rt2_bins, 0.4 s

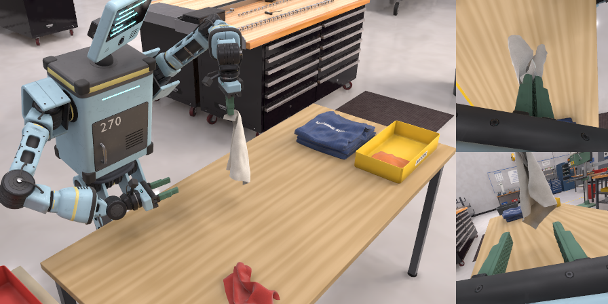R 432 -58 199, 30 95 7, 95 -30 -1, 60. L 506 179 426, 0 2 -100, -87 49 0, 2. Base. Camera 1522 -909 1138, -59 62 -51, 73 68 -2

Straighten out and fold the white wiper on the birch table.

0 128 128 128 128 128 128 117 128 128 128 128 128 128 255 128 128 128
